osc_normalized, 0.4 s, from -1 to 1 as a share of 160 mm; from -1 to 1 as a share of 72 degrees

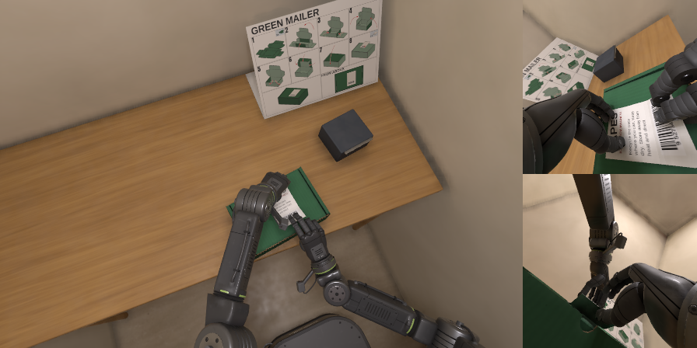R 556 -45 916, 94 7 -34, 34 3 94, 25, tips 12 17 105, 20 54 105, 6 54 105, -8 34 55, -18 33 50. L 647 -40 893, 1 -1 -100, -56 83 -1, 35, tips 13 -15 105, 18 -63 105, 3 -62 105, -10 -64 102, -23 -66 92. Base. Camera 425 103 1788, 31 -13 -94, -40 -92 0

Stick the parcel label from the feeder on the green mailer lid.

[-0.041, -0.004, 0.006, 0.000, 0.000, 0.000, 0.58, 0.000, 0.014, 0.000, 0.000, 0.000, 0.000, 0.000, 0.000, 0.000, 0.000, 0.000, 0.000, 0.000, 0.000, 0.000, 0.000, 0.000, 0.000, 0.000, 0.000, 0.000, 0.10, 0.000, 0.000, 0.000, 0.000, 0.000, 0.000, 0.001, -0.006, 0.000, 0.000, 0.000, 0.000, 0.000, 0.000, 0.000, 0.000, 0.000, 0.000]
